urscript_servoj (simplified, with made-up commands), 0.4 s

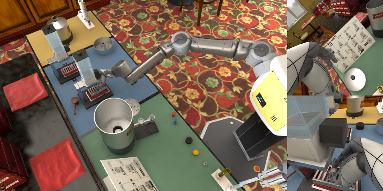R joints 71 52 -83 58 47 -46 133, 914 -447 83, 58 29 -76, 32 -94 -11, 1, tips 17 39 133, 17 64 134, 7 48 67, -11 46 60. L joints 132 97 -83 119 -76 93 -125, 414 279 442, 0 0 -100, -100 -10 0, 77, tips 11 -5 134, 26 -97 136, 7 -98 135, -11 -43 71. Torso joints 595. Base. Camera 826 291 1076, -14 -51 -85, -96 27 0
right: servoj([1.2388, 0.9014, -1.4417, 1.0157, 0.8169, -0.8088, 2.3235])
right: rq_move(252)
right: set_thumb([0.017, 0.039, 0.133])
right: set_index([0.017, 0.064, 0.134])
right: set_middle([0.007, 0.048, 0.067])
right: set_ring([-0.011, 0.046, 0.060])
left: servoj([2.3000, 1.6917, -1.4464, 2.0733, -1.3314, 1.6166, -2.1753])
left: rq_move(66)
left: set_thumb([0.011, -0.005, 0.134])
left: set_index([0.026, -0.097, 0.136])
left: set_middle([0.007, -0.098, 0.135])
left: set_ring([-0.011, -0.043, 0.071])
set_torso([0.595])
set_base([0.000, 0.000, 0.0000])

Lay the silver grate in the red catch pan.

right: servoj([1.2285, 0.8852, -1.4454, 0.9899, 0.7822, -0.7926, 2.3392])
right: rq_move(255)
right: set_thumb([0.017, 0.056, 0.127])
right: set_index([0.020, 0.046, 0.128])
right: set_middle([0.007, 0.048, 0.068])
left: set_thumb([0.011, -0.004, 0.134])
left: set_index([0.026, -0.098, 0.136])
left: set_middle([0.006, -0.097, 0.135])
set_base([0.000, 0.000, 0.0003])
